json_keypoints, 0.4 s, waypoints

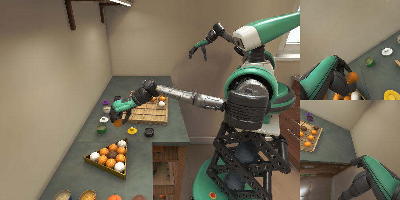R 421 -210 250, 0 0 -100, 100 0 0, 96, tips 15 -12 123, 21 106 124, 4 106 125, -13 107 122, -28 104 102. L 515 543 119, 21 17 -96, -76 -59 -27, 20, tips 15 -22 124, 15 -69 125, 6 -43 68, -10 -41 62, -21 -40 56. Camera 69 963 544, 48 -74 -47, -84 -54 -1
{"right": {"points": [420.7, -209.7, 370.2, 362.6, -209.6, 250.3, 478.6, -209.6, 250.1], "thumb": [14.9, -12.0, 123.1], "index": [21.1, 105.6, 124.2], "middle": [3.9, 106.3, 125.3], "ring": [-12.5, 106.7, 121.6], "little": [-28.1, 104.3, 102.2]}, "left": {"points": [489.4, 523.1, 234.5, 500.1, 531.6, 113.7, 530.2, 554.8, 124.4], "thumb": [15.1, -21.8, 124.1], "index": [15.0, -69.2, 125.3], "middle": [6.3, -43.3, 68.5], "ring": [-9.5, -40.8, 61.5], "little": [-21.4, -40.1, 55.7]}}

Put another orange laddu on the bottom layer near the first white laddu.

{"right": {"points": [420.8, -209.1, 370.4, 362.7, -209.1, 250.5, 478.7, -209.1, 250.4]}, "left": {"points": [466.0, 615.8, 231.6, 488.7, 634.0, 114.5, 506.6, 647.9, 122.6], "thumb": [15.1, -26.8, 123.1], "index": [15.3, -65.7, 124.6], "middle": [6.3, -43.4, 68.4], "ring": [-10.5, -41.8, 60.6], "little": [-21.1, -40.1, 55.6]}}
